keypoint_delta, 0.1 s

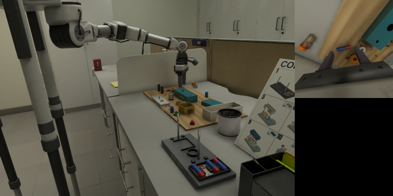R 186 332 1189, 0 100 0, -44 0 -90, 64. Base. Camera 382, -2 32 95, 100 7 0

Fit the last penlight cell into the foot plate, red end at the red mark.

R500504500 B500500500
